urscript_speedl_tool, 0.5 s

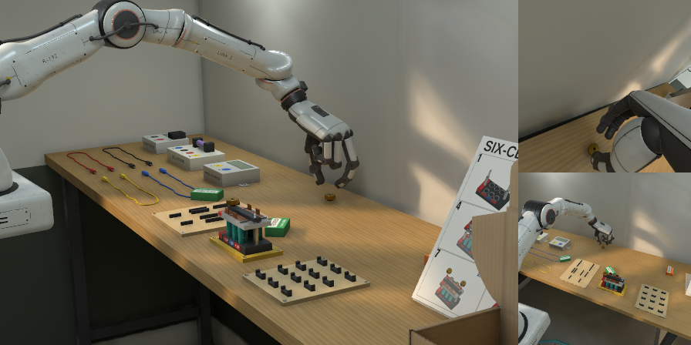R 154 512 2004, 1 100 0, 86 -1 -51, 34, tips 21 39 177, 34 94 178, 9 94 178, -14 57 94, -31 56 85. Camera 567, -1 24 97, 100 3 0

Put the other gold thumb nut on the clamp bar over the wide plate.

speedl(in_tool([-0.004, -0.006, 0.030, 0.00, 0.00, 0.00]), a=5)
rq_move(190)
set_thumb([0.000, 0.000, 0.000])
set_index([0.000, 0.000, 0.000])
set_middle([0.000, 0.000, 0.000])
set_ring([0.000, 0.000, 0.000])
set_little([0.000, 0.000, 0.000])
